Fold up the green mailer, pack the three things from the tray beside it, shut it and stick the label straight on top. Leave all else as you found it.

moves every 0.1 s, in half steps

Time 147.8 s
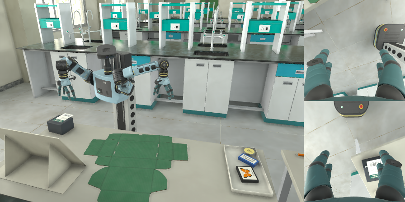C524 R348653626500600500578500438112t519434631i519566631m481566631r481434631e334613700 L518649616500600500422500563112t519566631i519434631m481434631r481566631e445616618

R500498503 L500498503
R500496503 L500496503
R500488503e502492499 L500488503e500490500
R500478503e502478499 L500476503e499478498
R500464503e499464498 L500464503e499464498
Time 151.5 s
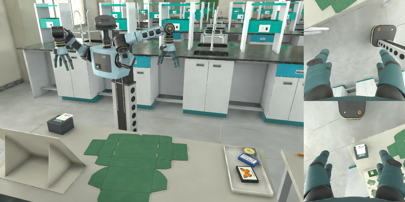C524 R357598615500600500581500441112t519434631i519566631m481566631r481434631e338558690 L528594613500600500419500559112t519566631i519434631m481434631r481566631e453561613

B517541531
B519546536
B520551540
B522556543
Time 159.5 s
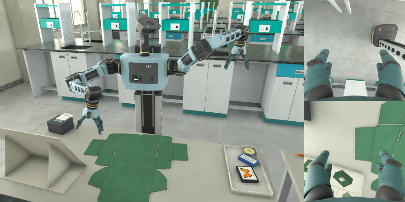C524 R411663529479598502597521490112t519434631i519566631m481566631r481434631e378616590 L633598602501600500402501518112t519566631i519434631m481434631r481566631e568563568

L500554457500516497500e487544464
L499564456500518497500e483550462
L497572457502518496500e481558460
L498572467506516495500e480568459
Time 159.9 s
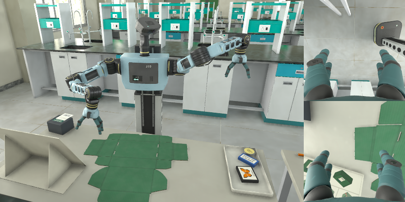C524 R411663529479598502597521490112t519434631i519566631m481566631r481434631e378616590 L633610594503600501404502528112t519566631i519434631m481434631r481566631e565571562

L503562482512512489500e481576460
L510538502520506480500e484584463
L518502521528500471500e491594468
L526464536537498460500e496602474
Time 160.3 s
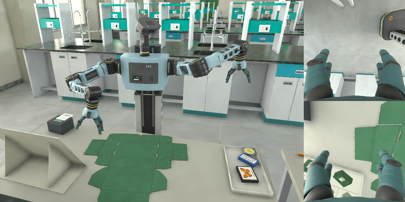C524 R411663529479598502597521490112t519434631i519566631m481566631r481434631e378616590 L635615594515598513406510532112t519566631i519434631m481434631r481566631e563584556

L529432536545498451500e500608482
L526410527549500444500e501612489
L519394510554504440500e500620497
L509384486558510436500e505628509
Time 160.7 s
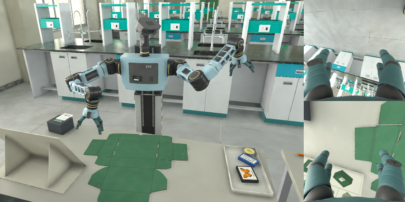C524 R411663529479598502597521490112t519434631i519566631m481566631r481434631e378617590 L640600599545580539413530538112t519566631i519434631m481434631r481566631e563603554

L497380460563516435500e503632519
L483384432567524434500e505638533
L469394400570530434500e507638547
L451412370575538434500e510638563
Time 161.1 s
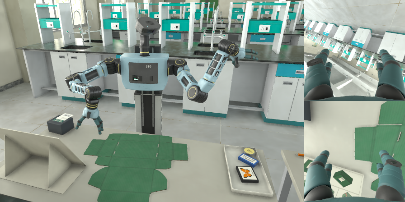C524 R411663529479598502597521490112t519434631i519566631m481566631r481434631e378616590 L638579587576538554434541563112t519566631i519434631m481434631r481566631e564625558

L433442341578546437500e513636579
L413478318583552441500e513630594
L396522301589558447500e517620610
L377572294594564453500e517610626
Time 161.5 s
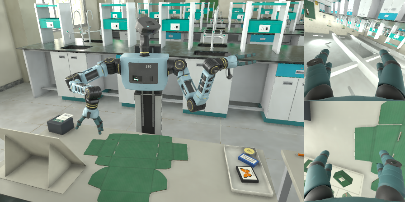C524 R411663529479598502597521490112t519434631i519566631m481566631r481434631e378616590 L623575555593486533470518594112t519566631i519434631m481434631r481566631e567647572

L343620284605576453500e520596639
L283652270623590443500e519574637
L211670272637602426500e519552619
L143692307640610408500e516532597
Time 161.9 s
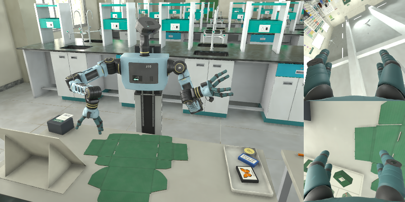C524 R411663529479598502597521490112t519434631i519566631m481566631r481434631e378616590 L585599515580454462514452586112t519566631i519434631m481434631r481566631e570661595

L102710372633606379500e527514577
L144674436610574337500e554488546
L251596470568528298500e583458507
L362520472521492277500
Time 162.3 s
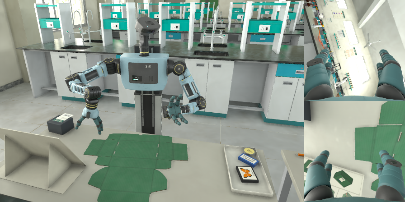C524 R410664530480598502597521490112t519434631i519566631m481566631r481434631e378616590 L529623502510452413466416543112t519566631i519434631m481434631r481566631e576661603

L425486459488474277500
L444484454474472287500
L446500457466476299500
L452516463462482310500e557418459
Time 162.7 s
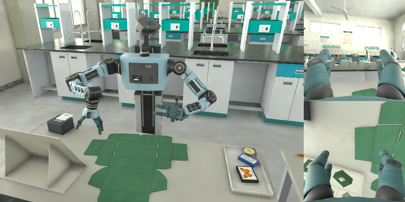C524 R411664529479598502597521490112t519434631i519566631m481566631r481434631e378616590 L517623494462457418408512536112t519566631i519434631m481434631r481566631e589649596

L467528468456488318500e549418462
L486536472451494325500e545420469
L506540476448500331500e541422477
L522546483446510335500
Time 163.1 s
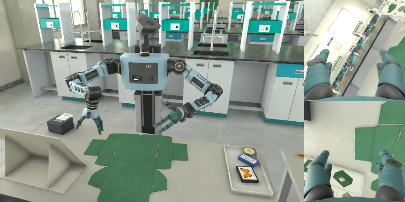C524 R411664529479598502597521490112t519434631i519566631m481566631r481434631e378616590 L514631490436488424464592516112t519566631i519434631m481434631r481566631e597636591

L524558495450526339500
L515576508466542354500e514446477
L501590523490550376500
L489596536513552399500
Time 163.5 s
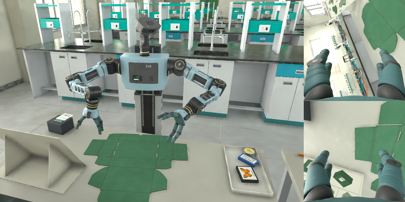C524 R411663529479598502597521490112t519434631i519566631m481566631r481434631e378616590 L516645491428533439544590496112t519566631i519434631m481434631r481566631e601626588

L490594543527546413500
L503586546534538420500
L518572545534532423500
L534558542532526427500
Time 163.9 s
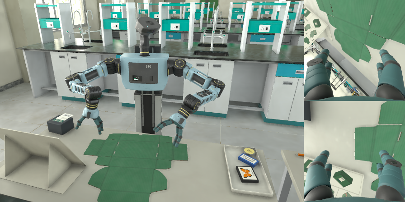C524 R411664529479598502597521490112t519434631i519566631m481566631r481434631e378616590 L517660499442573464579561495112t519566631i519434631m481434631r481566631e596624580

L547542539530522428500
L556528534527518431500
L560512530526514435500
L561500527521510439500
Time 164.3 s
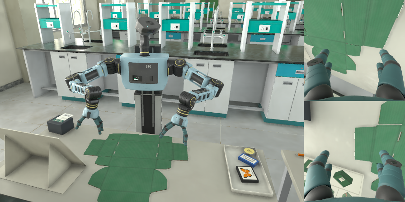C524 R411664529479598502597521490112t519434631i519566631m481566631r481434631e378616590 L527666505472594482596527492112t519566631i519434631m481434631r481566631e592621574

L558490524519508443500
L557484519519506449500
L553478518516502454500
L547476517514500458500
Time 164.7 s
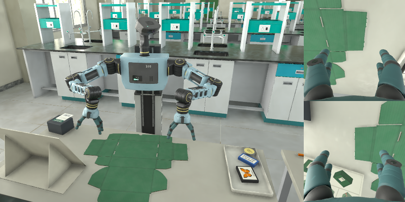C524 R411664529479598502597521490112t519434631i519566631m481566631r481434631e378616590 L537663508501600492599499490112t519566631i519434631m481434631r481566631e589618569

L540474516511500464500
L532478512509500471500
L525480510507500478500
L518484508505498485500
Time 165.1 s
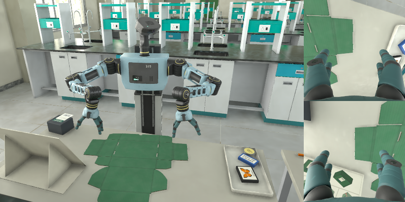C524 R411664529479598502597521490112t519434631i519566631m481566631r481434631e377616590 L543660510517598497598482489112t519566631i519434631m481434631r481566631e587615567

L511490506504498489500
L505494503
hold
L501498502
hold
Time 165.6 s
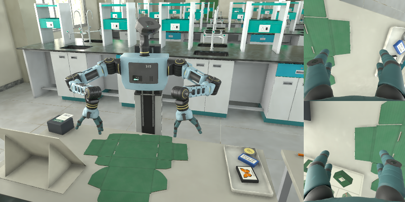C524 R411664529479598502597521490112t519434631i519566631m481566631r481434631e377616590 L545659510521598498597479490112t519566631i519434631m481434631r481566631e586615566

hold
hold
hold
L500498506
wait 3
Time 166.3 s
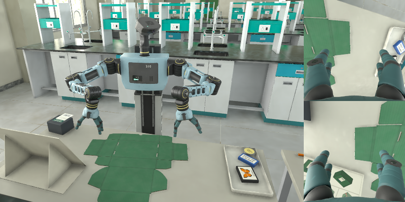C524 R411663529479598502597521490112t519434631i519566631m481566631r481434631e377616590 L545659510521598498597479490112t519566631i519434631m481434631r481566631e586615566

hold
R491524468 L498528473
R483548432 L495560443
R477566403 L491584420
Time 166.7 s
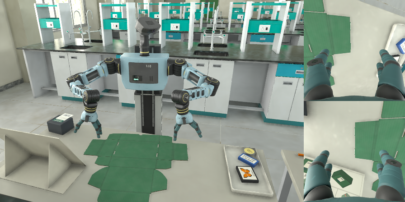C524 R409668523480598503597520490112t519434631i519566631m481566631r481434631e380617588 L544664505521598498597479490112t519566631i519434631m481434631r481566631e583616565

R475572395 L490592413
R475572395 L490592413
R476570402 L491590420497502500500
R482562434495500504500 L497576444496502498500
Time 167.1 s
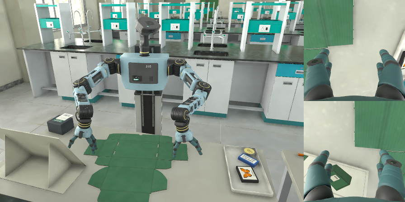C524 R405681505480598504597520490112t519434631i519566631m481566631r481434631e393620578 L542680490521598499597480490112t519566631i519434631m481434631r481566631e570620559

R488554465497500505500 L499564472
R495546491 L502550493497500497500
R498540501 L500540500497500497500
R500526503 L500524503
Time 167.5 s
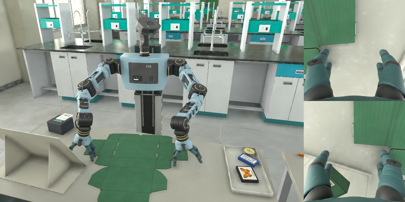C524 R404689502478598503597522490112t519434631i519566631m481566631r481434631e400622575 L543689488522597498597478490112t519566631i519434631m481434631r481566631e564623557

L498512501
R500506503498500501500
hold
hold
hold
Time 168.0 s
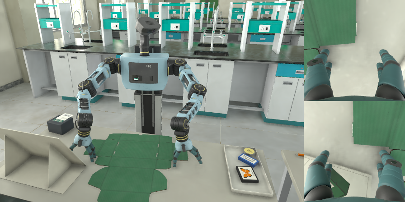C524 R404689502479598502597521489112t519434631i519566631m481566631r481434631e401623575 L543689488522598498597478490112t519566631i519434631m481434631r481566631e564624557

R503502500 L496500501
R506498500 L493496501
R510498499 L489496502
R514498501 L486498502
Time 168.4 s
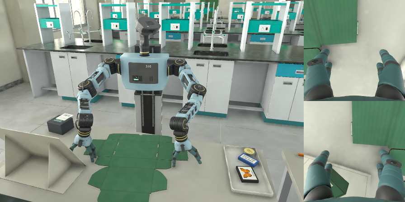C524 R404689502478598502597522490112t519434631i519566631m481566631r481434631e401622575 L541689488522598498597478490112t519566631i519434631m481434631r481566631e563624557

R517498501 L486498505
R515498502i500501500 L486498505500500500500m500499500
R511496504499500498500 L490494504500500503500i500499500
R505492503499500496500 L494490502500500506500
